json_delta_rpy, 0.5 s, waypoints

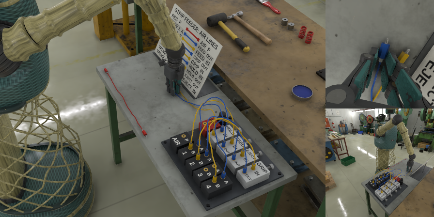R 731 -21 759, -1 1 -100, 89 45 -1, 18. Base. Camera 431 -1489 2052, 12 72 -69, 99 -16 0

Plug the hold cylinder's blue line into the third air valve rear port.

{"arm": {"position": {"x": 1.9, "y": -4.8, "z": 12.1}, "rotation": {"roll": 0.0, "pitch": -0.3, "yaw": 0.3}, "grip": 0.00}}
